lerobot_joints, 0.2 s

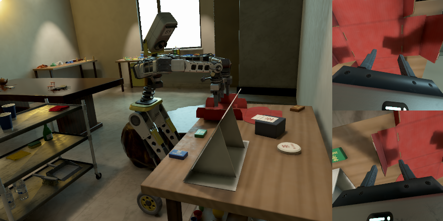R joints 102 36 -108 81 107 -76 41, 519 -174 133, 0 12 -99, -2 99 12, 60. L joints 87 19 -88 77 87 -91 40, 508 68 113, 0 0 -100, 30 95 0, 60. Torso joints 378. Base. Camera 872 -1549 537, -43 85 -30, 90 43 -8
{"right_j1.pos": 102.3, "right_j2.pos": 35.7, "right_j3.pos": -107.7, "right_j4.pos": 81.4, "right_j5.pos": 106.9, "right_j6.pos": -76.5, "right_j7.pos": 40.9, "right_grip.pos": 55, "left_j1.pos": 87.2, "left_j2.pos": 19.1, "left_j3.pos": -87.6, "left_j4.pos": 76.7, "left_j5.pos": 87.2, "left_j6.pos": -91.0, "left_j7.pos": 40.0, "left_grip.pos": 55, "t1.pos": 378.0, "forward.pos": 0.0, "left.pos": 0.0, "turn_left.pos": 0.0}

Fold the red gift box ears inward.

{"right_j1.pos": 101.7, "right_j2.pos": 32.8, "right_j3.pos": -107.5, "right_j4.pos": 78.2, "right_j5.pos": 106.4, "right_j6.pos": -76.7, "right_j7.pos": 40.8, "right_grip.pos": 55, "left_j1.pos": 87.2, "left_j2.pos": 18.9, "left_j3.pos": -87.1, "left_j4.pos": 74.1, "left_j5.pos": 87.0, "left_j6.pos": -91.3, "left_j7.pos": 20.2, "left_grip.pos": 55, "t1.pos": 378.0, "forward.pos": 0.0, "left.pos": 0.0, "turn_left.pos": 0.0}
